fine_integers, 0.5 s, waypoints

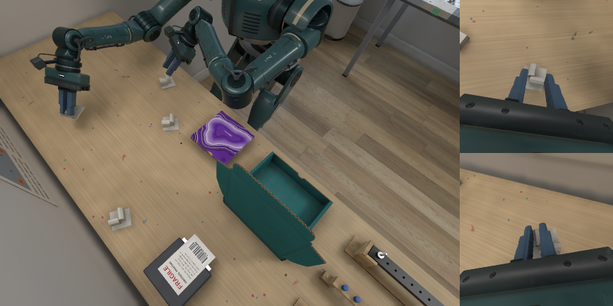R 728 -142 86, 61 37 -71, 53 -85 1, 12. L 372 -101 69, 62 -23 -75, -35 -94 -1, 30. Base. Camera 722 529 710, -37 -31 -88, -71 70 5
72805,-14159,8572,-26237,-7584,-10964,1203,37240,-10121,6906,27899,-5101,10468,2967,0,0,0

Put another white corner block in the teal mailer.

72813,-14159,8559,-26240,-7583,-10960,887,40264,-10555,3709,27875,-5121,10387,2967,14,6,1
